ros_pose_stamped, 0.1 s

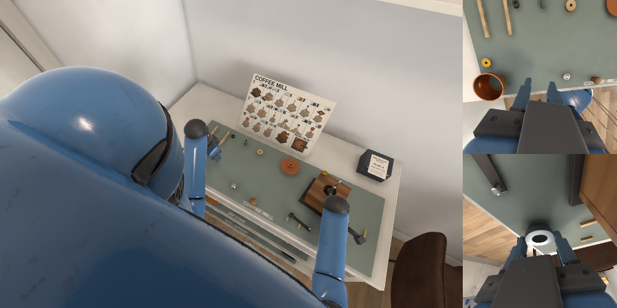R 461 -168 44, -3 -45 -89, 100 -6 0, 57. L 366 404 173, 26 -2 -97, -8 -100 0, 35. Base. Camera 82 47 882, 40 37 -84, 67 -74 0
right_pose: {position: {x: 0.4611, y: -0.1685, z: 0.0441}, orientation: {x: 0.709, y: 0.666, z: -0.167, w: 0.158}}
right_gripper: {position: 0.0573}
left_pose: {position: {x: 0.3657, y: 0.4042, z: 0.1726}, orientation: {x: 0.991, y: -0.040, z: 0.130, w: 0.005}}
left_gripper: {position: 0.0353}
base: {forward: 0.0000, left: 0.0000, turn_left: 0.000}

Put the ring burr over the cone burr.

right_pose: {position: {x: 0.4611, y: -0.1684, z: 0.0569}, orientation: {x: 0.709, y: 0.666, z: -0.168, w: 0.158}}
right_gripper: {position: 0.0517}
left_pose: {position: {x: 0.3654, y: 0.4043, z: 0.1727}, orientation: {x: 0.991, y: -0.040, z: 0.130, w: 0.005}}
base: {forward: -0.0001, left: -0.0001, turn_left: 0.000}
